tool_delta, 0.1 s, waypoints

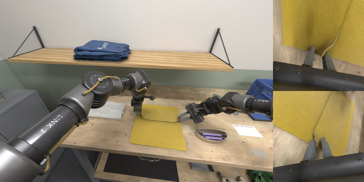R 283 547 486, -63 74 22, -41 -56 72, 18. L 14 546 534, 1 99 12, -12 12 -98, 22. Base. Head 6 34. Camera 732, 0 57 82, 100 0 0

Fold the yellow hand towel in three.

R500500500499499500500 L499502500501500500500 B499500500 E499500
